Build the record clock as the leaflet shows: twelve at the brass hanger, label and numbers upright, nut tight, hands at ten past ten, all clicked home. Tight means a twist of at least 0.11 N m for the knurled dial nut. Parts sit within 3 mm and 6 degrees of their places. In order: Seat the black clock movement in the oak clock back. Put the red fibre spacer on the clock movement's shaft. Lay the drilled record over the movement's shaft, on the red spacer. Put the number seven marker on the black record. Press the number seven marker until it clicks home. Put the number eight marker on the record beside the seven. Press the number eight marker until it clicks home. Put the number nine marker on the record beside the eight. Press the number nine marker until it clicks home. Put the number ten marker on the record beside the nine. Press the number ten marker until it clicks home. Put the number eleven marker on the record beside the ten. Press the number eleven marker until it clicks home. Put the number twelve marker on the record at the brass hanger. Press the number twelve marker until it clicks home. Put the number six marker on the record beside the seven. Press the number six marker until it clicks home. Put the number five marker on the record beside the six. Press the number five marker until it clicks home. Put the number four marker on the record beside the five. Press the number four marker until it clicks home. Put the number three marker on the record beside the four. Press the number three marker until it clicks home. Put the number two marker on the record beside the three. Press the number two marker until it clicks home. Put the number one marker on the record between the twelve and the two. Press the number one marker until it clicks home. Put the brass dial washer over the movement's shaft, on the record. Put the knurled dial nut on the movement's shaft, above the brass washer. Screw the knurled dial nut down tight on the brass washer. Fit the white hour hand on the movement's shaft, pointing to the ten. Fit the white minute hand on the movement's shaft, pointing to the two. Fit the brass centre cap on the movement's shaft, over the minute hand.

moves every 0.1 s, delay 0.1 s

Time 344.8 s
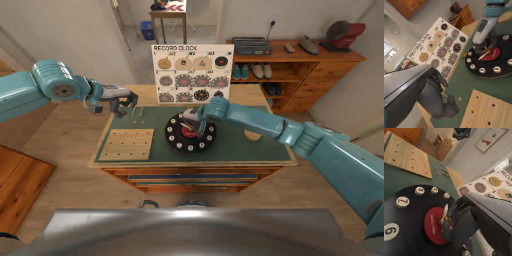C555 R498624339499600504428496569002t518534606i519557607m507545563e584577293 L438594336500600500452500412015t517474606i517432608m506456574e372546266 E500555

R500500499
hold
hold
hold
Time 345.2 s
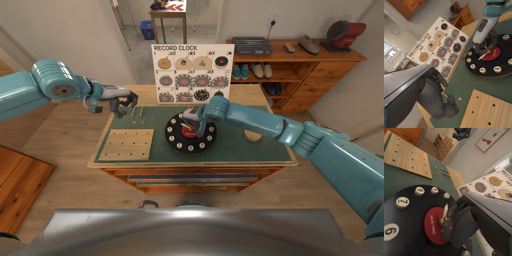C555 R498624338499600503428497570002t517534606i519557608m507545562e584576292 L438594336500600500452500412015t517474606i517432608m506456574e372546266 E500555

hold
R500500500t501507497i502492496
R500499500t500502499i500497499
Rt500499500i499500500
R500497500t500498500i500501500
R500491500t500498500i500502499
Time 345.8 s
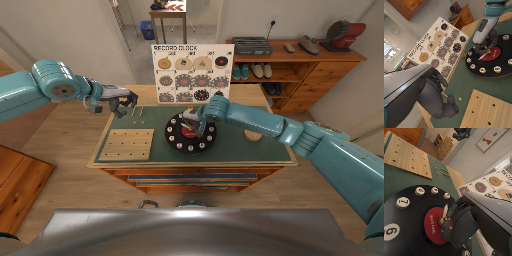C555 R498624338499600503428497570003t518533606i518558608m507545562e584576293 L438594336500600500452500412015t517474606i517432608m506456574e372545266 E500555

R502483500t500497500i500502499
R511475501500502500500t500494501i499507500m500500502
R523470501500503500500t499490500i498512500m500499506
R536472500500504500500t498488501i498515500m500498507
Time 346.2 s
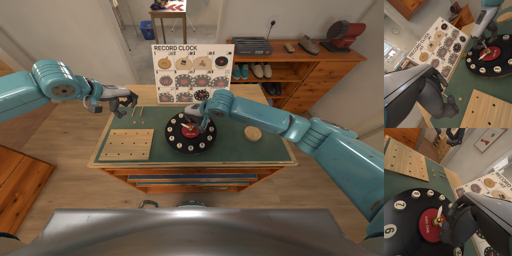C555 R501616338499600503429497571011t518528607i518563608m507545564e586574293 L438594336500600500452500412015t517474606i517432608m506456574e373545266 E500555

R545476500499506500500t497487507i498516505m500499507e536482490
R549481500499506500500t498485514i499517514m500500506
R550483500499506499500t501487515i499511514
R550484499499506499500t500492508i500504508
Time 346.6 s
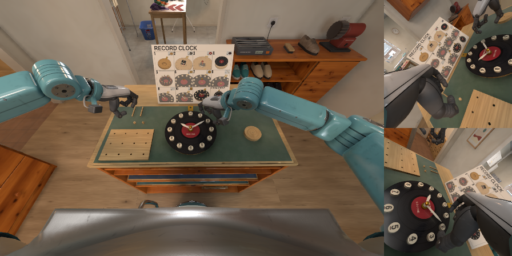C555 R520606338499600503435497576039t515510618i515586619m507543573e600567289 L438594336500600500452500412015t517474606i517432608m506456574e372545266 E500555

R550483500499507500500t500497503i500502503
R550484500498507500500
R549484500498506500500t500499500
R545485500499505499500t500499500
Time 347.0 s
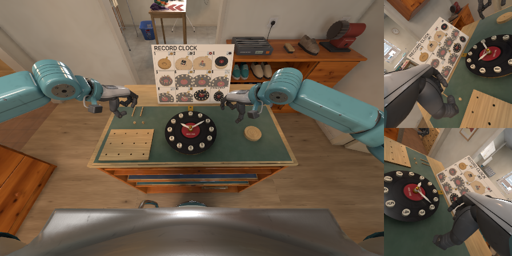C555 R541599338500600501443499582046t515505623i515589624m507543574e615560279 L438594336500600500452500412015t517474606i517432608m506456574e372545266 E500555

R540487500499505499500
R530490500499504500500
R519494501500503500500
R509497501
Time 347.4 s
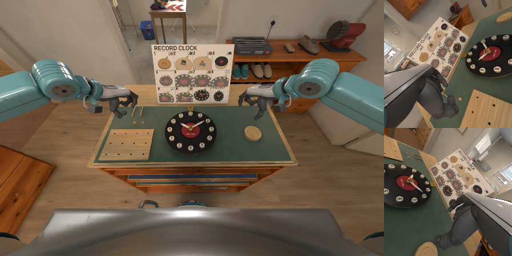C555 R556594338500600500448500586047t515504623i515589624m507543574e623554270 L438594336500600500452500412015t517474606i517432608m506456574e372545266 E500555

R503499500
hold
hold
hold
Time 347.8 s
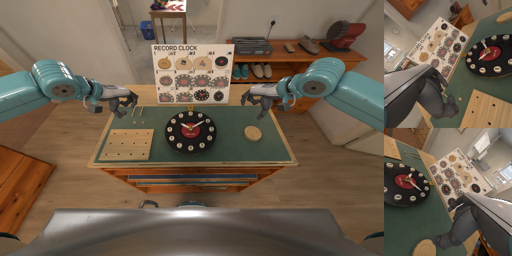C555 R558593338500600501449500586047t515504623i515589624m507543574e624554269 L438594336500600500452500412015t517474606i517432608m506456574e372545266 E500555

hold
hold
hold
hold
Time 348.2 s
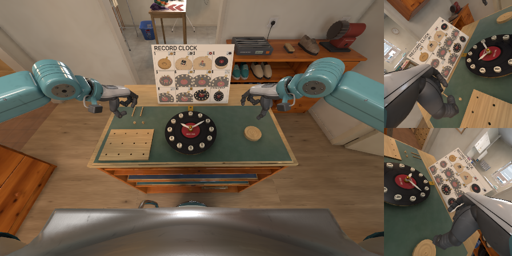C555 R558593338500600501449500586047t515504623i515589624m507543574e624554269 L438594336500600500452500412015t517474606i517432608m506456574e372545266 E500555

hold
hold
hold
hold
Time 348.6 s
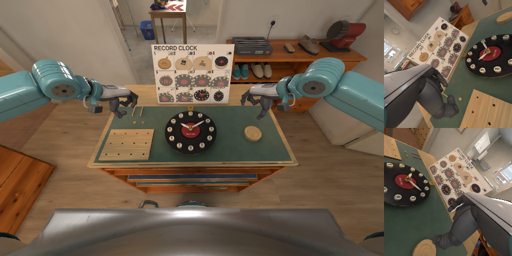C555 R558593338500600501449500586047t515504623i515589624m507543574e624554269 L438594336500600500452500412015t517474606i517432608m506456574e372545266 E500555

done
